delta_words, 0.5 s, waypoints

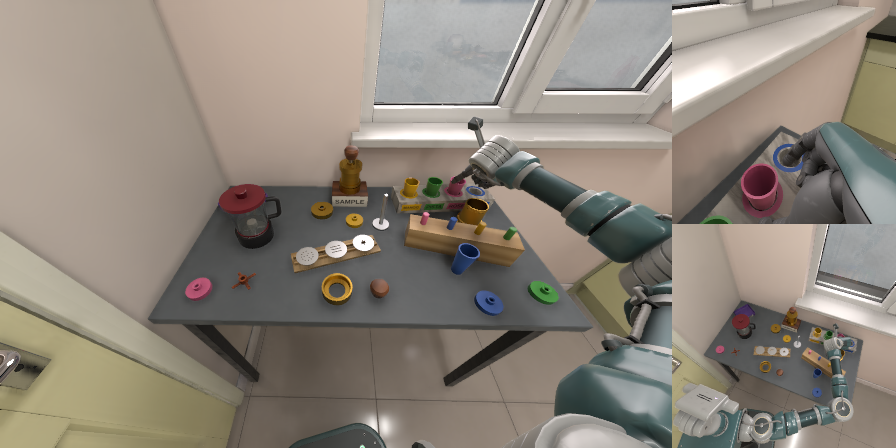R 407 390 604, -17 82 55, 95 -1 31, 39, tips 15 9 124, 14 84 125, 7 44 74, -10 40 65, -22 40 58. Base. Head -13 44. Camera 519, 0 70 72, 100 0 0

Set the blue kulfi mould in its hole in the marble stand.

R left 47 up 21 near 186 tipaway 2 cw 12 tipleft 1 open 1t500500500i500500500m500500500r500500500l501499501 B500500500
